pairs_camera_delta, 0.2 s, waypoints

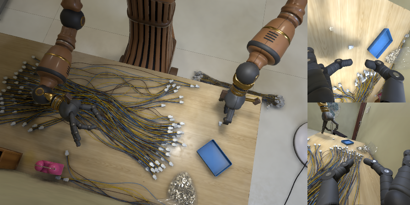R -223 75 926, 89 45 -4, -37 68 -63, 24, tips 0 -22 145, 23 102 129, 0 19 147, -23 102 129. L 295 59 998, -12 69 71, -23 68 -70, 27, tips 0 23 129, 23 -103 129, 0 -22 130, -23 -95 136. Camera 1056, 1 -31 -95

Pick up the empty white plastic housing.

R: position x=+0 y=+0 z=+0 rotation rx=+0.0 ry=+0.0 rz=+0.1 grip=+1 thumb thumb_x=+0 thumb_y=+0 thumb_z=+0 index index_x=+0 index_y=+0 index_z=+0 middle middle_x=+0 middle_y=+0 middle_z=+0 ring ring_x=+0 ring_y=+0 ring_z=+0 | L: position x=+16 y=+8 z=+2 rotation rx=+0.7 ry=+1.8 rz=-2.2 grip=+1 thumb thumb_x=+0 thumb_y=+0 thumb_z=+0 index index_x=+0 index_y=+0 index_z=+0 middle middle_x=+0 middle_y=+0 middle_z=+0 ring ring_x=+0 ring_y=-5 ring_z=-4
